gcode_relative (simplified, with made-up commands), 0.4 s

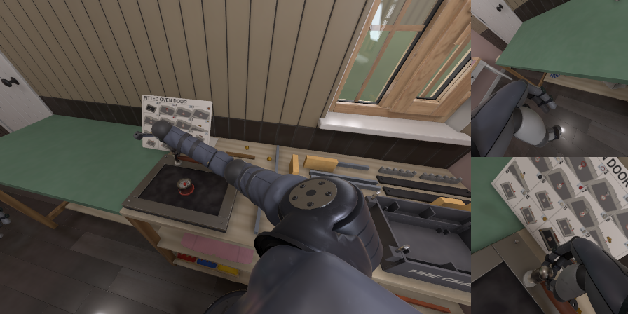R 693 -335 93, -1 1 -100, 72 -69 -1, 4, tips 6 37 121, 24 61 125, 5 52 120, -10 41 58, -22 41 52. L 737 206 155, 0 0 -100, -97 22 0, 29, tips 15 -24 125, 24 -69 125, 6 -69 126, -10 -40 66, -21 -39 60. Base. Head -51 42. Camera 101 -66 596, 47 -57 -67, -77 -63 0

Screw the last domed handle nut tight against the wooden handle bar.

T1 G91 G1 X1.2 Y1.1 Z0.2 A-0.2 B-0.4 C-29.1 S0.0
T1 M100 (thumb) -5.9 2.7 -0.3
T1 M100 (index) -0.5 -1.6 0.8
T1 M100 (middle) 0.1 -3.2 0.3
T1 M100 (ring) -0.9 1.0 -0.7
T2 G91 G1 X0.1 Y0.7 Z0.2 A0.0 B0.0 C0.0 S29.6
M100 (base) -0.1 0.0 0.0
